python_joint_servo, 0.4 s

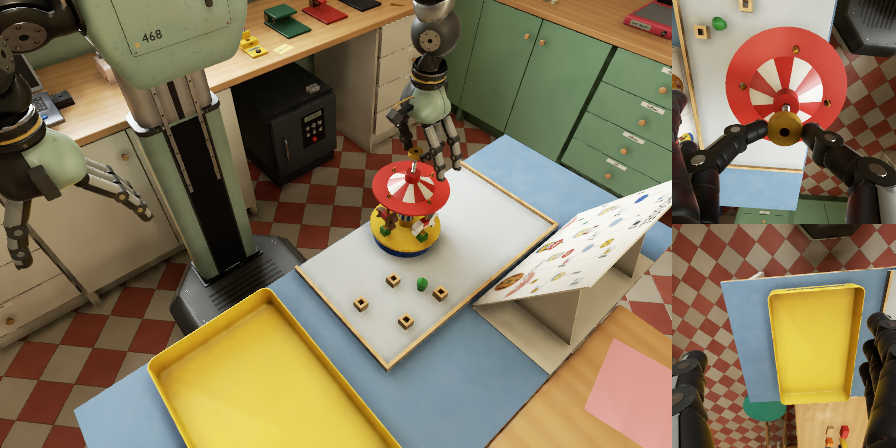R joints 145 54 -129 124 -80 29 62, 425 -297 397, 0 0 -100, 0 100 0, 126, tips 0 -75 145, 23 74 147, 0 74 147, -23 74 147. L joints 118 49 -121 113 -74 12 152, 493 275 274, 1 0 -100, -100 -1 -1, 25, tips 0 23 145, 23 -82 143, 0 -20 147, -23 -82 142. Torso joints 796. Base. Camera 913 -256 811, -52 40 -76, 62 78 -2
right.servo_j([2.535, 0.938, -2.250, 2.172, -1.403, 0.510, 1.089])
right.gripper.move(0.126)
right.move_thumb(0.000, -0.075, 0.145)
right.move_index(0.023, 0.074, 0.147)
right.move_middle(0.000, 0.074, 0.147)
right.move_ring(-0.023, 0.074, 0.147)
left.servo_j([2.054, 0.851, -2.117, 1.966, -1.284, 0.213, 2.647])
left.gripper.move(0.025)
left.move_thumb(0.000, 0.023, 0.145)
left.move_index(0.023, -0.082, 0.143)
left.move_middle(0.000, -0.020, 0.147)
left.move_ring(-0.023, -0.082, 0.142)
torso.move(0.796)
base.move(0.000, 0.000, 0.000)

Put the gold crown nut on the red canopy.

right.servo_j([2.535, 0.937, -2.250, 2.173, -1.403, 0.510, 1.090])
left.servo_j([2.046, 0.859, -2.114, 1.965, -1.286, 0.205, 2.689])
left.gripper.move(0.010)
left.move_thumb(0.000, 0.017, 0.143)
left.move_index(0.023, -0.083, 0.143)
left.move_middle(0.000, -0.012, 0.144)
